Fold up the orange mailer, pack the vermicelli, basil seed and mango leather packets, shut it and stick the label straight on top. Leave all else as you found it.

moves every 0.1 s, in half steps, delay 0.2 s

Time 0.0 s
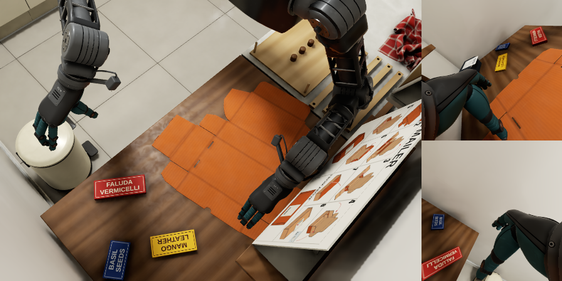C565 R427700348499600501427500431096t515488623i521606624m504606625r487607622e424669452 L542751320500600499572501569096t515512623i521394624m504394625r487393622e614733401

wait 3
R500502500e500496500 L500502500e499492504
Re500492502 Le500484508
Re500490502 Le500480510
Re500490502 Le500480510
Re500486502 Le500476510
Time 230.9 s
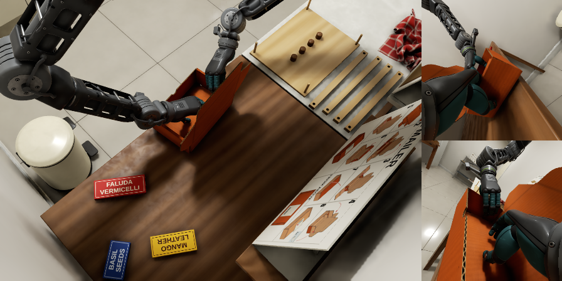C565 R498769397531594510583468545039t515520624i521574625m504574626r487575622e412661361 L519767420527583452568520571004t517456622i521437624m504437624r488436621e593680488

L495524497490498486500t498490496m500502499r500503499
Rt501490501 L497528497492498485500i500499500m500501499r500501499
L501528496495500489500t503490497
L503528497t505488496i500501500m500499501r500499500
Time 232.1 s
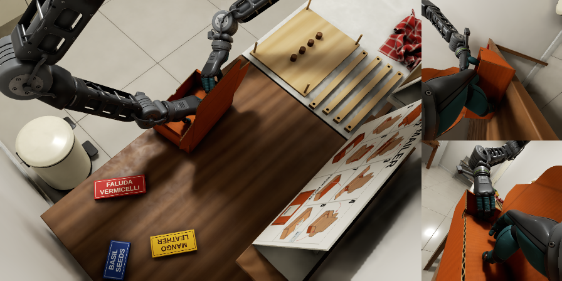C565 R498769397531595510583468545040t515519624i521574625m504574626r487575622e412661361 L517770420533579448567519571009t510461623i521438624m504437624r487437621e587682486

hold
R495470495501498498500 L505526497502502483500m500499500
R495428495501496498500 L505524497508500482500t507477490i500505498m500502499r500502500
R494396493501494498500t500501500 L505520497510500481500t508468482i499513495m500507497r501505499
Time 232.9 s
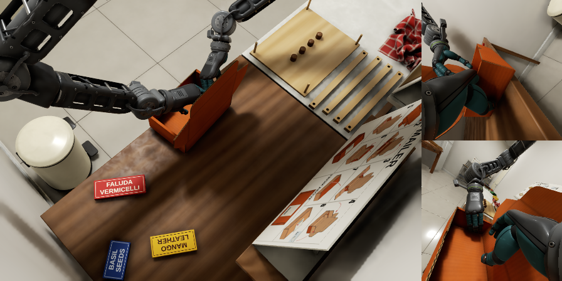C565 R496748395530595510582469548058t515510625i521583626m504583626r487583622e405646351 L517770420538582456569507572003t513456622i520438623m504437623r488437621e586681488

R464482435478506520500 L546502462502504491500r500504499
R464492428474508521500 L566502449501506494500t507468481
R462494429474510521500 L568504448501506496500t507467481i500518494m501509497
R459494432474510521500 L564504449500508498500t505473486i500514495m500507498r500503499
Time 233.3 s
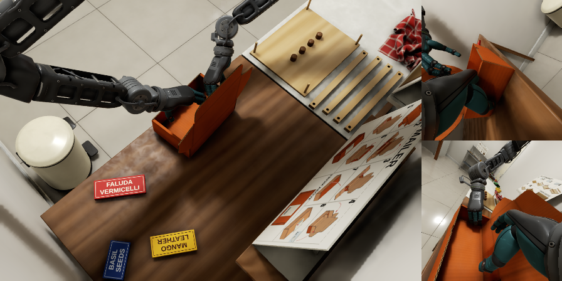C565 R489742383518598494587487548080t515499624i521594625m504594626r487594622e402635348 L524770414539582458571502570003t514456622i520437624m504437624r488438621e590681487

R460494429473510523500 L565504445500508498500t504476488i500513496m500506498
R462494429473510523500 L569504444500508498500t505472484i500515494m500508497
R462494429474512521500 L565504447500508498500t506469481i499517493r500504499
R458494430474512521500 L561504448500508498500t506467480i499519493m501509496e542494469
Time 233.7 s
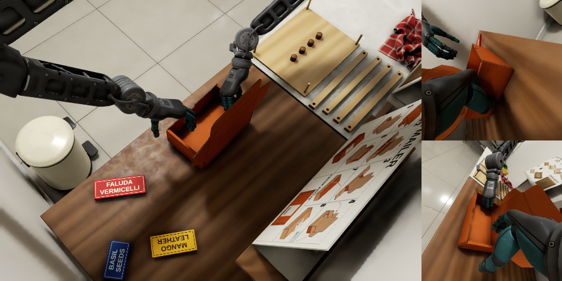C565 R480741368501597475590510542080t515499624i521594625m504594626r487594622e400626346 L537770403537582456575502566004t514456622i521437624m504437624r487438621e599679483

R464496435474512521500 L559506448500508498500m500510496e539494468
R477498458482506513500 L544510462r501504499e525498475
R492500485493502506500 L528516481
L513518495500500498500
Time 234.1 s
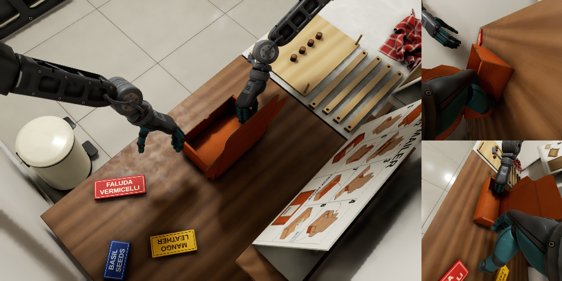C565 R472739354487591460591527532080t515499624i521594625m504594626r487594622e399622345 L548770393535582454579502562003t514455622i520437624m504438624r487438621e607678478

L512516497
hold
hold
hold
hold
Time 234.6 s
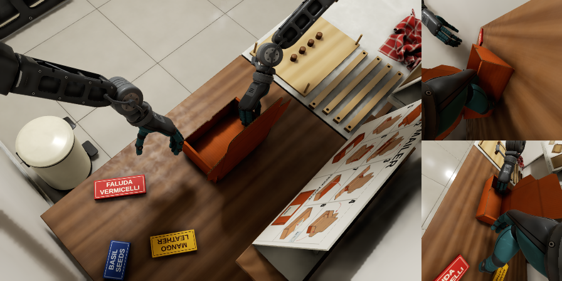C565 R472739355486590460590528532080t515499624i521594625m504594626r487594622e399622345 L548770392534582454579502562003t513456622i520437624m504438624r488439621e607678477

R501500498
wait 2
L512518497
R501502498e502500501 Le487496497
Re503498503 Le482490494
Re503496505 Le475484492
Re503494505 Lt507467480i500518493m501509497r500505498e475482490
R500500498e505494505 Le472480488
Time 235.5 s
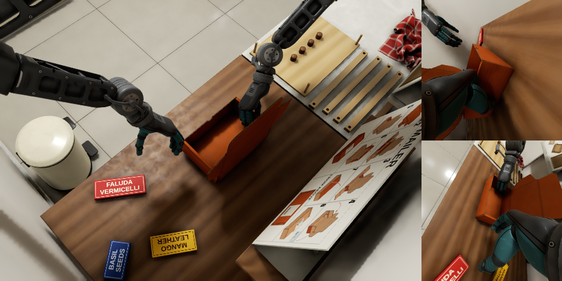C565 R472740354486590460590528532080t515499624i521594625m504594626r487594622e400622346 L548770392534582454579503562003t513456622i520437624m504438624r488439621e605676477

Re505494505 Le475482490
R500498498e503494505 L512516499e479486491
Re501496504 Le485492491
hold
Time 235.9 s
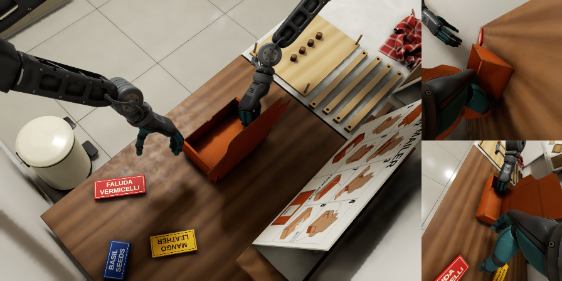C565 R472740354486590460590528532080t515499624i521594625m504594626r487594622e401621347 L548770392534582454579503562003t513456622i521437624m504438624r487439621e601671475

R502500500
hold
hold
hold
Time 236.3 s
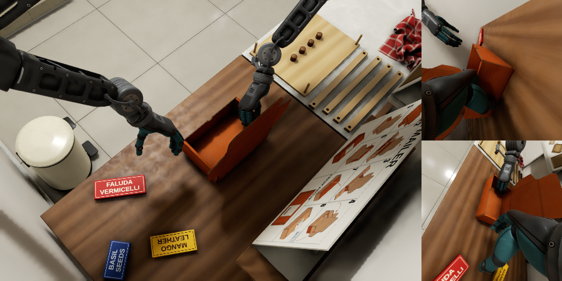C565 R472740354486590460590528532080t515499624i521594625m504594626r487594622e401621347 L548770392534582454579503562003t513456622i521437624m504438624r487439621e601671475

R494500493501516498500t500498500i500502500m500502500r500502500
R487504489505532495500
R480506486506538492500
R482504484506538492500
R482504484504540493500
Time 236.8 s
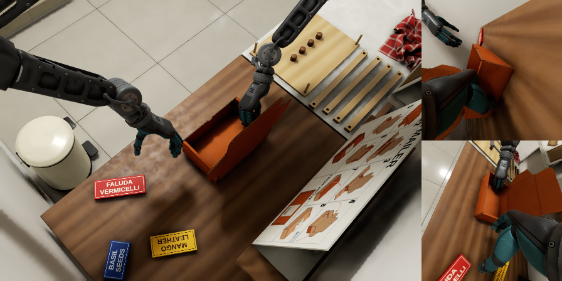C565 R470740353483592464595526519083t515498624i521596625m504596626r487596622e400620348 L548770392534582454579503562003t513456622i521437624m504438624r487439621e601671475

R482504484504540493500
R482506486505538495500
R482504486507538494500
R482504486506538492500
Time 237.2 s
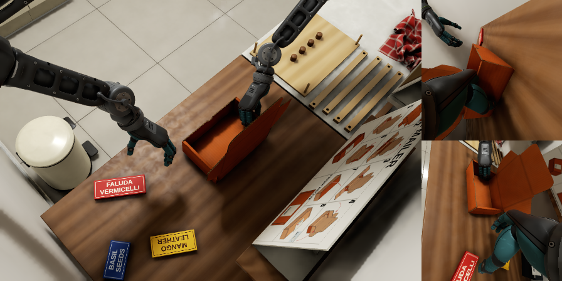C565 R465741350478594474597520490084t515497624i521596625m504596626r487596622e399619349 L548770392534582454579503562003t513456622i521437624m504438624r487439621e601671475

R480504484504538493500
R482506484505540495500
R480506486505540495500
R480504484504538493500
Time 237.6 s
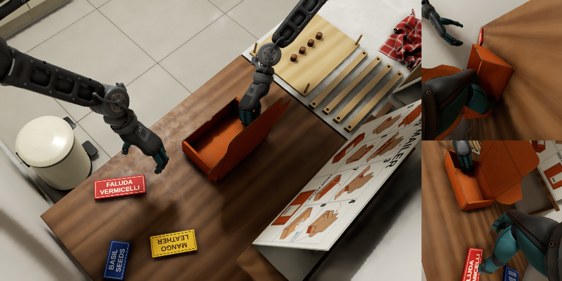C565 R462742348477596483593517468084t515497624i521596625m504596626r487596622e399618350 L548770392534582454579503562003t513456622i521437624m504438624r487439621e601671475

R480504484506538492500
R480506484507538494500
R482506484505538495500
R480504486505538495500
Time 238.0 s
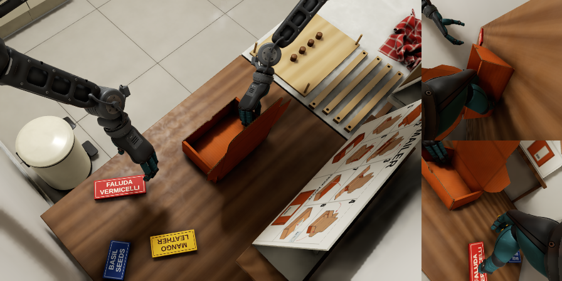C565 R457743345478598495579514441084t515497624i521596625m504596626r487596622e398618350 L548770392534582454579503562003t513456622i521437624m504438624r487439621e601671475

R480504486504538493500
R480506484504538493500
R480506484507538494500
R480504484507540494500
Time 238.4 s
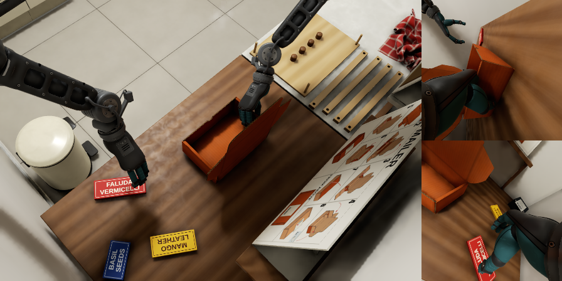C565 R454744343482598503564513424084t515497624i521596625m504596626r487596622e398617350 L548770392534582454579503562003t513456622i521437624m504438624r487439621e601671475

R480504484505540495500
R480506486504538493500 L510516500
R478506487504538493500
R478506487507538494500
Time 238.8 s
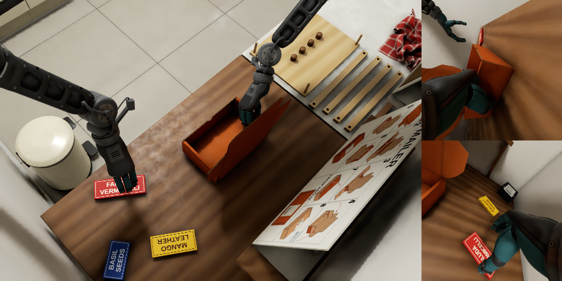C565 R449746340490599512537515408084t515497624i521596625m504596626r487596622e398617350 L548770392534582453579503562003t513456622i521437624m504438624r487439621e601671475

R480504486507536494500
R487502491503522495500
hold
hold
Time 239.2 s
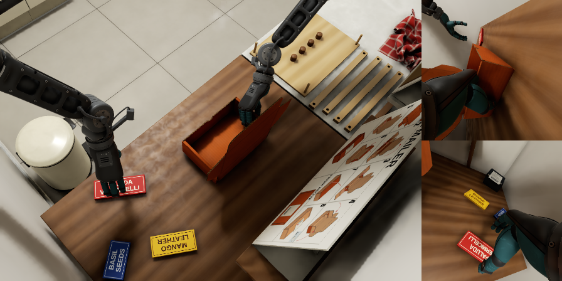C565 R445746338497598517516517403084t515497624i521596625m504596626r487596622e398616350 L548770392534582454579503562003t513456622i521437624m504438624r487439621e601671475

hold
R500540500487500499500t500499500i500501500m500501500r500502500e504546517
R500578502475502498500
R504592507474500496500i500501500
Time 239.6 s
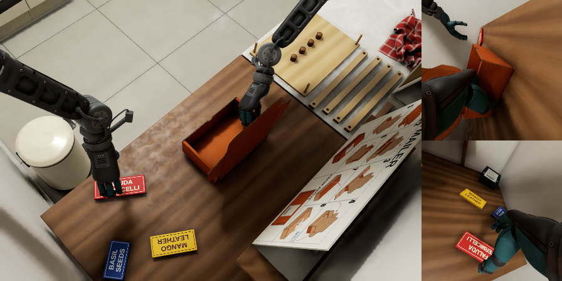C565 R445747338497599516516516403084t515497624i521596625m504596626r487596622e398619351 L548770392534582454579503562003t513456622i521437624m504438624r487439621e601671475

R499582504481500496500 L510516500
R498572500
R502560500496500499500
R501536498
